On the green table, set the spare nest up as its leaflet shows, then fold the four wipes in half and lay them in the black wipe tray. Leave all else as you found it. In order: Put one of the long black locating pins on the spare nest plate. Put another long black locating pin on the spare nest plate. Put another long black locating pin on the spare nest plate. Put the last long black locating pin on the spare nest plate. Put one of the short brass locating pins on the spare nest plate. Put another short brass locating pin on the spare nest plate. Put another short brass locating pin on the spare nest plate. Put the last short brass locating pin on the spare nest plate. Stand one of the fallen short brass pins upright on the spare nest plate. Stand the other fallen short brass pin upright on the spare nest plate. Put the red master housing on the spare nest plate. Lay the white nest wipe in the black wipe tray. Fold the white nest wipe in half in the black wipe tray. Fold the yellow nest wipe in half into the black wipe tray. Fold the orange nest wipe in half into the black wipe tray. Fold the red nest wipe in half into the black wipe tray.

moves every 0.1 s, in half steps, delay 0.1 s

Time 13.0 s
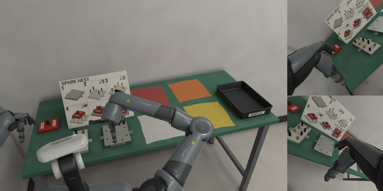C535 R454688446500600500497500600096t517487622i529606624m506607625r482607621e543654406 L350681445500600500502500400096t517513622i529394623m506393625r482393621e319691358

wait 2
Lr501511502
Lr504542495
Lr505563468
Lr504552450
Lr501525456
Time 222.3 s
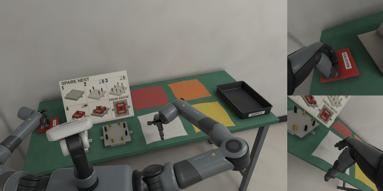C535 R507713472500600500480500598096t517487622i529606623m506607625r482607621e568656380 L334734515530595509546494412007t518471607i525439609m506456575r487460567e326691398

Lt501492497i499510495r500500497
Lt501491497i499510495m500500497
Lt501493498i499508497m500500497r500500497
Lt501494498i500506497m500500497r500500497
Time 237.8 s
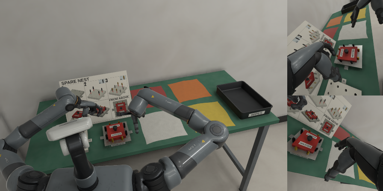C535 R476700473500600500499500600096t517487622i529606623m506607625r482607621e558662410 L418698483510599488440496420026t517483608i527425609m506456575r487460567e334681413

R445478499500508500500 L444480480503474507500
R448476500500508500500 L445482482506474508500
R448476500500508500500 L447482481506472508500
R452478501500508500500 L451482482505474507500e479466457
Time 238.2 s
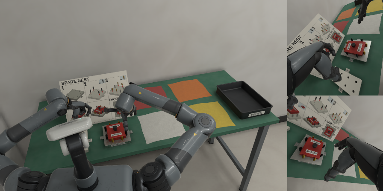C535 R465695473500600500505500600096t517487622i529606623m506607625r482607621e548661421 L405694479507600494458497409026t517483608i527425609m506456575r487460567e327676403

R454482500502508499500 L454482483505476507500
R461484499502508499500 L459486485502480506500
R467486499500506500500 L464488487502484506500
R474488500500504500500 L472490490502486506500
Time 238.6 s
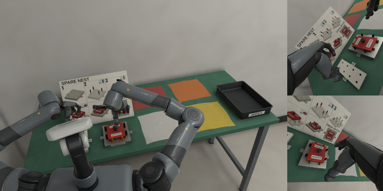C535 R454691473500600500512500599096t517487622i529606623m506607625r482607621e537658429 L394690475503600498477499403026t517483608i527425609m506456575r487460567e322669392

R478490500500504500500 L480492493502488504500
R487494501 L487494495501492502500
R491496499 L490496498
hold
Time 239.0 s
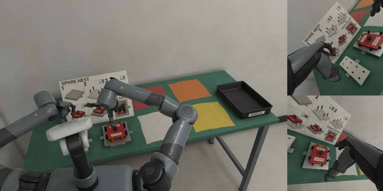C535 R450689473500600500515500599096t517487622i529606623m506607625r482607621e533657431 L390689474501600500485500401026t517483608i527425609m506456575r487460567e322667390

hold
L500500500
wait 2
Lt500501503i500497505m500500504r500500501
Lt500509511i501487513m500498520r500501513
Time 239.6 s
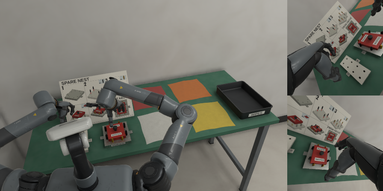C535 R449689473500600500515500599096t517487622i529606623m506607625r482607621e533657431 L389689474501600500485500401026t517483608i527425609m506456575r487460567e321667389

Lt500520515i502476515m500471543r500487540
Lt500525511i502474508m500445544r497456552
Lt500521503m500447527r495440540
Lm500462507r496450515
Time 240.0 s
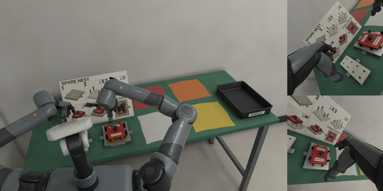C535 R449689473500600500514500599096t517487622i529606623m506607625r482607621e533657431 L389689474501600500485500401089t517508623i529395624m506410625r485423621e321667389

Lt500505499m500483500r497472500
Lr499487498
hold
hold
